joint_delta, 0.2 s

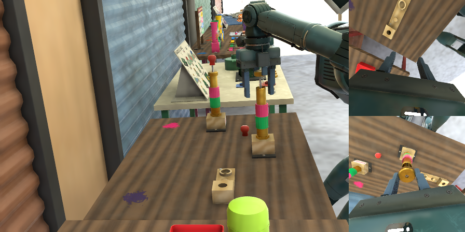R joints 112 20 -82 106 -65 100 -122, 347 -26 1026, 0 -1 -100, -52 85 -1, 42. L joints 135 67 -108 115 -64 104 -21, 356 301 1035, 1 0 -100, -94 -34 -1, 58. Torso joints 290. Base. Camera 362 1486 1339, 19 -94 -29, -98 -17 -10

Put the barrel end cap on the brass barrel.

R478504486522476480508490 B500500500
